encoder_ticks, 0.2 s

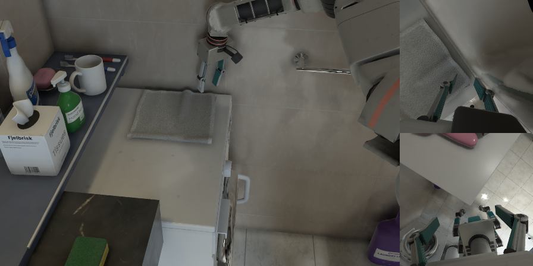R joints 121 9 -94 99 -108 104 -124, 494 19 900, 0 0 -100, 0 -100 0, 144. L joints -45 129 -86 79 55 68 121, 130 922 809, 1 21 -98, 100 -4 0, 54. Torso joints 170. Camera -626 -19 1596, 46 61 -64, 79 -61 -1
3423,2153,979,3174,820,3234,638,144,1540,3516,1071,2949,2670,2824,3423,54,170

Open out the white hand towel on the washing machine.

3422,2152,977,3171,820,3234,635,144,1531,3524,1082,2940,2664,2825,3438,38,170
